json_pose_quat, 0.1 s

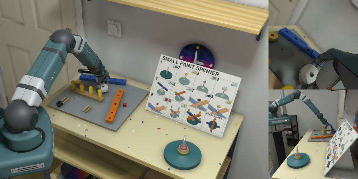R 451 558 49, 0 0 -100, 60 80 0, 54, tips 16 11 124, 21 80 125, 4 80 125. Camera 171 -995 1135, 23 78 -57, 96 -27 2
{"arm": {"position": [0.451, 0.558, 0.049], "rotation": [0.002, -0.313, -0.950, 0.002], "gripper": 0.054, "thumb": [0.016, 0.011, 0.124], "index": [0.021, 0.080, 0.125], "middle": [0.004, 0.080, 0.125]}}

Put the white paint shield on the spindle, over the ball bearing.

{"arm": {"position": [0.476, 0.529, 0.083], "rotation": [0.002, -0.339, -0.941, 0.002], "gripper": 0.039, "thumb": [0.016, 0.025, 0.123], "index": [0.021, 0.071, 0.124], "middle": [0.004, 0.074, 0.124]}}
